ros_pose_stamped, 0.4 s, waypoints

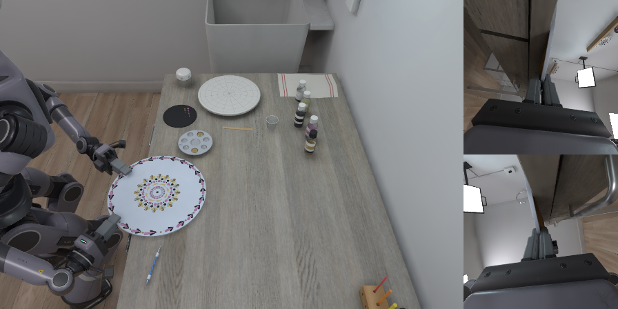R 131 -396 3, 96 28 1, 1 0 -100, 6. L 256 -271 3, 12 -99 1, 0 1 100, 10. Camera -7 -1014 882, 48 47 -74, 70 -71 0
right_pose: {position: {x: 0.1314, y: -0.3961, z: 0.0030}, orientation: {x: -0.565, y: 0.421, z: -0.425, w: 0.568}}
right_gripper: {position: 0.0057}
left_pose: {position: {x: 0.2563, y: -0.2709, z: 0.0030}, orientation: {x: 0.704, y: 0.044, z: 0.041, w: 0.708}}
left_gripper: {position: 0.0098}

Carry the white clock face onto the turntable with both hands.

right_pose: {position: {x: 0.1313, y: -0.3960, z: 0.0104}, orientation: {x: -0.566, y: 0.420, z: -0.427, w: 0.567}}
right_gripper: {position: 0.0003}
left_pose: {position: {x: 0.2564, y: -0.2708, z: 0.0082}, orientation: {x: 0.704, y: 0.045, z: 0.040, w: 0.707}}
left_gripper: {position: 0.0002}
